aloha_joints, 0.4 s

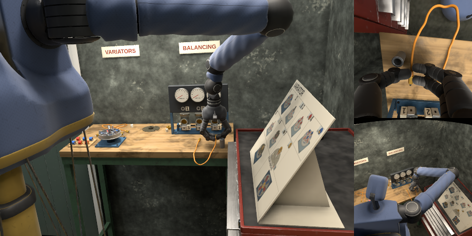R joints 88 52 -115 103 -58 -11 28, 738 -351 33, 12 5 -99, -35 94 0, 1, tips 0 -15 159, 15 7 160, -15 9 160. Torso joints 861. Base. Camera -548 -873 579, 83 47 -30, 47 -88 -7
[1.539, 0.909, -2.007, 1.797, -1.004, -0.185, 0.486, 0.01, 0.000, -0.015, 0.159, 0.015, 0.007, 0.160, -0.015, 0.009, 0.160, 0.861, 0.000, 0.000, 0.000]

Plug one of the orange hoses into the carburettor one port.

[1.559, 0.898, -1.998, 1.776, -0.996, -0.135, 0.493, 0.00, 0.000, -0.005, 0.153, 0.015, -0.001, 0.156, -0.015, 0.001, 0.156, 0.861, 0.000, 0.000, 0.000]
